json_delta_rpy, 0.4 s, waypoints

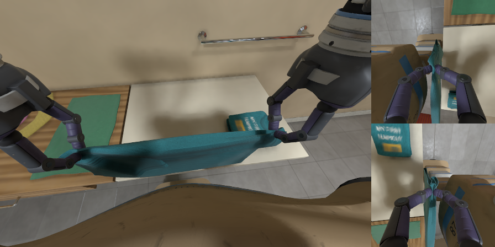R 185 -204 1166, -16 0 -99, -99 0 16, 0, tips 0 -10 144, 0 7 144. L 185 176 1167, -16 -1 -99, 99 1 -16, 0, tips 0 9 144, 0 -7 144. Base. Head -7 57. Camera 87 -9 1381, 53 -7 -84, -12 -99 0

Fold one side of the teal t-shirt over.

{"right": {"position": {"x": 7.2, "y": 0.6, "z": -8.2}, "rotation": {"roll": 0.4, "pitch": -0.5, "yaw": 0.0}, "thumb": {"thumb_x": 0.0, "thumb_y": 21.1, "thumb_z": -12.0}, "index": {"index_x": 0.0, "index_y": -29.6, "index_z": -18.8}}, "left": {"position": {"x": 7.2, "y": 0.3, "z": -8.1}, "rotation": {"roll": -0.1, "pitch": -0.4, "yaw": 0.0}, "thumb": {"thumb_x": 0.0, "thumb_y": -20.9, "thumb_z": -11.9}, "index": {"index_x": 0.0, "index_y": 29.8, "index_z": -18.9}}}
